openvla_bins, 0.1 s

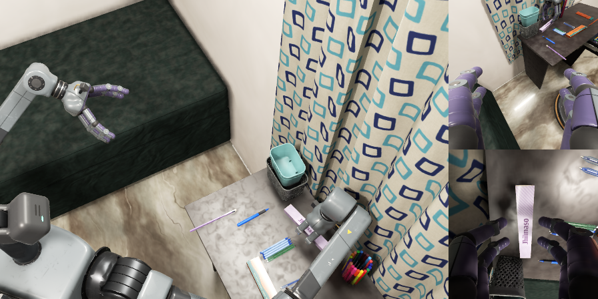R 308 268 1478, -7 42 90, -78 54 -31, 58, tips 22 -39 176, 22 38 176, -22 38 176, -22 -38 176. L -371 -118 1467, 80 37 47, -16 89 -43, 151, tips 22 88 176, 22 -88 176, -22 -88 176, -22 88 176. Camera 1450, -4 -54 -84

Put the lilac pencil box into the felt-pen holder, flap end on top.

128 131 131 128 128 128 80 128 129 128 128 130 128 128 130 128 128 126 128 128 128 128 128 128 128 255 128 128 128 128 128 128 128 128 128 128 128 128
